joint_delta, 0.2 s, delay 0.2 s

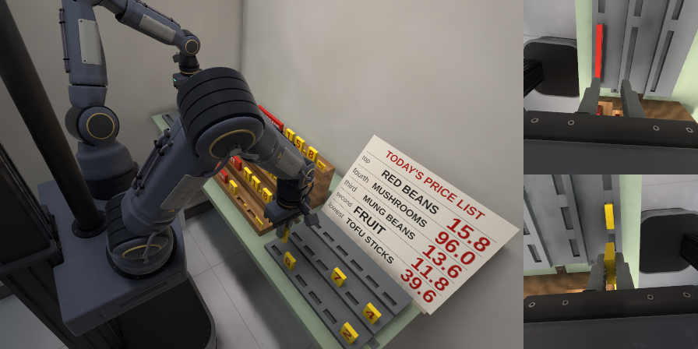R joints 12 21 4 116 -32 44 -75, 391 -279 86, 0 -1 -100, -100 -1 0, 11. L joints 15 15 3 106 -24 58 -89, 409 329 156, 0 0 -100, 100 1 0, 27. Torso joints 541. Base. Camera 26 -630 737, 45 59 -67, 83 -55 8

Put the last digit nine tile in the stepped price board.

R350555526515481502701489 L500500500500500500499500 B500500500
